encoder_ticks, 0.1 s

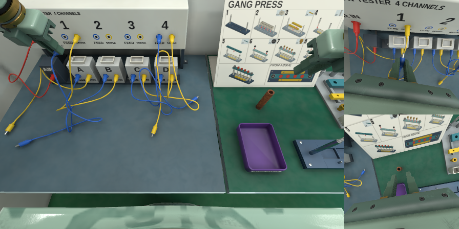R joints 129 75 -115 125 -124 89 -156, 466 -340 212, 35 0 -94, 0 -100 0, 26. L joints 84 61 -63 102 110 -105 61, 553 333 205, 33 -7 -94, -19 -98 1, 12. Torso joints 288. Base. Head 0 59. Camera 154 0 508, 52 0 -86, 0 -100 0
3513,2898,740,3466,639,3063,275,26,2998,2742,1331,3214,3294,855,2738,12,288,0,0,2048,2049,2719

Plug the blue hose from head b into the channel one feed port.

3513,2897,740,3464,639,3063,275,26,2997,2694,1324,3103,3241,865,2748,0,288,0,0,2048,2049,2719
